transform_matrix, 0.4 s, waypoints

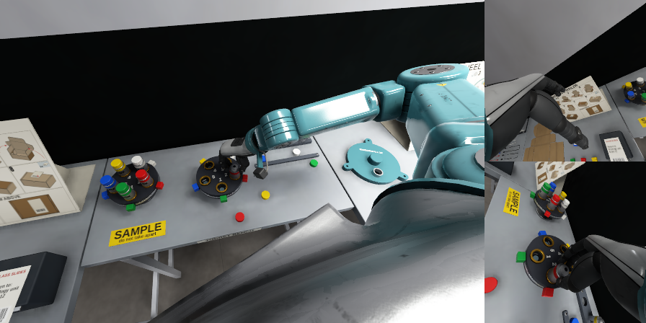R 390 -183 117, 0 0 -100, 86 52 0, 22, tips 9 28 124, 25 64 125, 5 66 125. L 446 351 529, 0 0 -100, -100 0 0, 96, tips 15 12 123, 21 -106 124, 4 -106 125. Base. Head -31 54. Camera 104 -38 589, 51 -31 -81, -52 -85 0
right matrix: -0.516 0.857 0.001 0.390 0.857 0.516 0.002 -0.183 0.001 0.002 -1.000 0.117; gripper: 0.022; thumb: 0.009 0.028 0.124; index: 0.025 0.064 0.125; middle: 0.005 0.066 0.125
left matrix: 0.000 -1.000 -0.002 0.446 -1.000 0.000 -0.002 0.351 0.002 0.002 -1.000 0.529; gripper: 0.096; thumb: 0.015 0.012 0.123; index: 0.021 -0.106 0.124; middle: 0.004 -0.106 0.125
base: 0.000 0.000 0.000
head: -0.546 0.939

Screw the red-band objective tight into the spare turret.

right matrix: -0.389 0.921 0.003 0.390 0.921 0.389 0.005 -0.184 0.003 0.005 -1.000 0.117; gripper: 0.007; thumb: 0.023 0.062 0.109; index: 0.021 0.046 0.119; middle: 0.005 0.048 0.117
head: -0.543 0.938
